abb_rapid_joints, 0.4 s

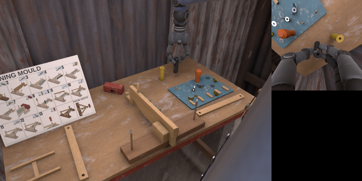R joints 95 45 -121 58 -68 17 61, 901 -620 941, -1 0 -100, 71 70 -1, 14, tips 0 -19 175, 15 17 177, -15 18 177. Torso joints 824. Base. Camera 58 247 1593, 67 -45 -59, -58 -82 -3
MoveAbsJ [94.9,45.1,-121.4,57.9,-67.8,17.2,60.5], vmax, fine, tool0;
g_MoveTo 13.5;
Set_thumb [0.0,-18.7,175.1];
Set_index [15.2,17.0,177.0];
Set_middle [-15.2,17.6,177.3];
Set_torso [824.4];
Set_base [0.0,0.0,0.0];

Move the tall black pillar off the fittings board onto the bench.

MoveAbsJ [93.1,43.4,-121.3,54.5,-66.6,17.7,59.6], vmax, fine, tool0;
g_MoveTo 0.0;
Set_thumb [0.0,3.0,165.0];
Set_index [15.2,0.4,170.4];
Set_middle [-15.2,-0.4,169.9];
